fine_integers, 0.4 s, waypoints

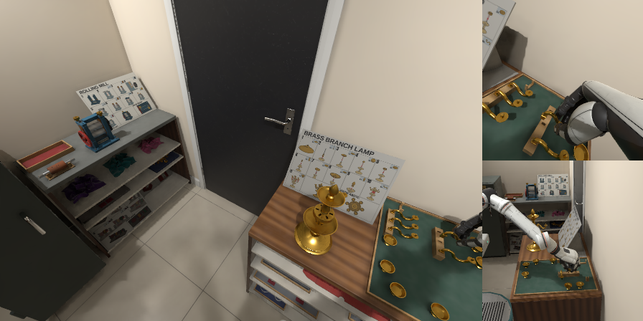R 764 -282 865, 4 18 -98, 100 5 5, 3, tips 21 53 176, 34 77 178, 9 78 177, -14 59 81, -31 59 73. Base. Camera 14 199 1591, 63 40 -67, 53 -85 0
76429,-28180,86476,-20869,-22009,-2453,313,2127,5344,17624,3422,7726,17843,910,7848,17740,-1381,5868,8120,-3077,5877,7323,0,0,0

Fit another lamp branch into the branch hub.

76443,-20370,91917,-17640,-24911,-1703,0,2342,7034,17073,3196,6777,17501,869,7119,17367,-1433,6188,7937,-3037,5876,7268,-4,-3,-4
